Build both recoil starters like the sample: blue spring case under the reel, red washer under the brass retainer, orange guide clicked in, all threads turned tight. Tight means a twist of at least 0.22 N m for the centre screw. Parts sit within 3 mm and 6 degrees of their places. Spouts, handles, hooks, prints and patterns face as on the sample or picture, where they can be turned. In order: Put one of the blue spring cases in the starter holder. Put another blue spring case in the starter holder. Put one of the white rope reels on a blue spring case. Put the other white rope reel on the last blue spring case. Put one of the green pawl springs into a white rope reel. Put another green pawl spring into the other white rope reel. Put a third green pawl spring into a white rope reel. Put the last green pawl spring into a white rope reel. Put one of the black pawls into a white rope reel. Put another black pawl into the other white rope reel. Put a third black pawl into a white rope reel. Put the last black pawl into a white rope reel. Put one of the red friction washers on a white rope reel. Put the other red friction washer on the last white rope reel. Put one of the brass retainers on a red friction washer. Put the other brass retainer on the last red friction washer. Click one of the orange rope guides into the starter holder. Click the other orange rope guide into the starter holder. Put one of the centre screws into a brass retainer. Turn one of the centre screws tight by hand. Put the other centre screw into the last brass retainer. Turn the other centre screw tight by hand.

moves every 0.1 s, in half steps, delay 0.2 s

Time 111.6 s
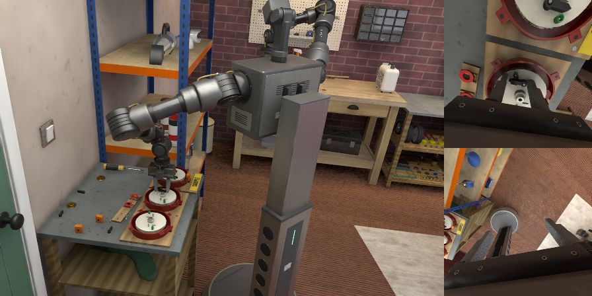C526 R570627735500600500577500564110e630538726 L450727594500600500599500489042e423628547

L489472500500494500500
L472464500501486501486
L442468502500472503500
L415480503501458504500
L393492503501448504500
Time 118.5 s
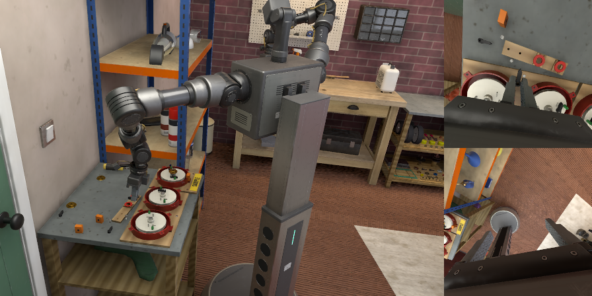C526 R570627735500600500577500564110e630538726 L430715558486599501511500599012e434600515

L564508465
L545514474
L524512484501500499500
L511510494
hold
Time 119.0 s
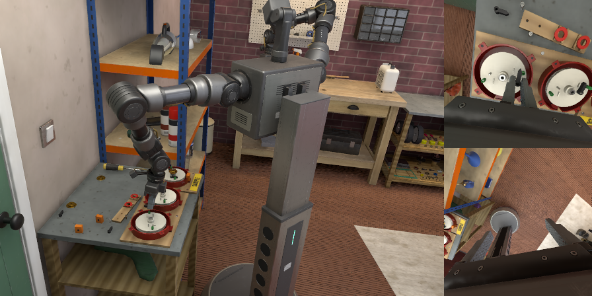C526 R570627735500600500577500564110e630538726 L446717549486599501510500599012e435596513

hold
hold
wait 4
L501502499500502500500
L503506500
L503514500500504500500
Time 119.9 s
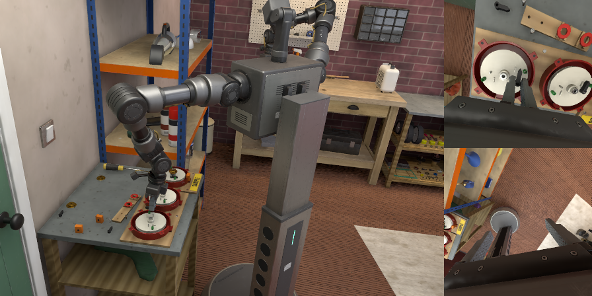C526 R570627735500600500577500564110e630538726 L447718549486599502511500599012e435597513

L501522501500504500500
L500524500
L500524500
L499518501
L500514500
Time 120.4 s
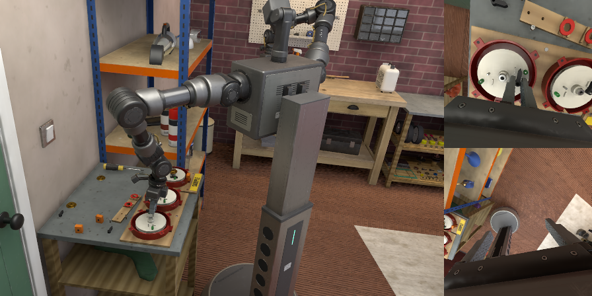C526 R570627735500600500577500564110e630538726 L447722549486599502513500599012e435600514

L500506500
hold
hold
L500504500
L500508500
L500510500
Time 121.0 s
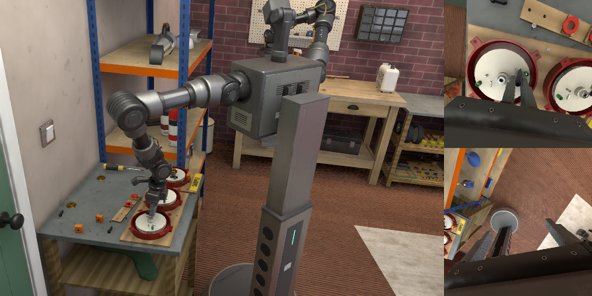C526 R570627735500600500577500564110e630538726 L447724549486599502513500599012e435603514

L500510500
hold
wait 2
L500500500500500500506
hold
hold
